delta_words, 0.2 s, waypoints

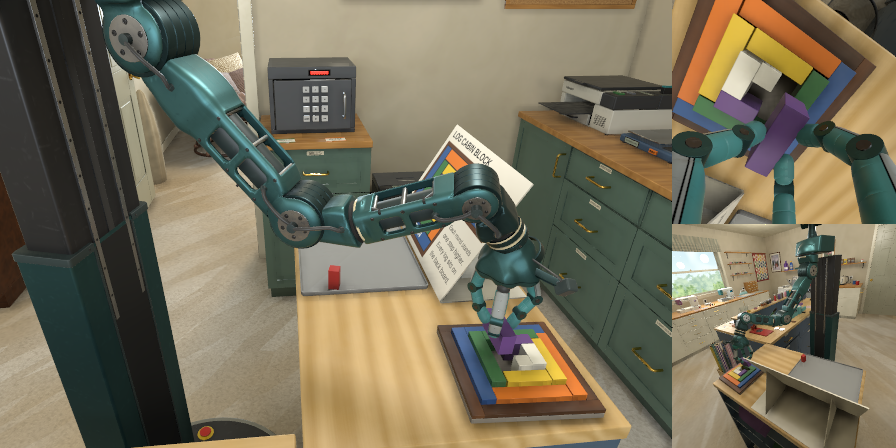R 264 483 592, 0 100 1, -99 0 -11, 27, tips 0 -27 153, 18 10 152, -16 9 153. Base. Camera 589, 0 46 89, 100 0 0

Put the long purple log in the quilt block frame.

R right 8 down 10 near 6 cw 1 tipright 1 close 15t500505498i498497499m502496499
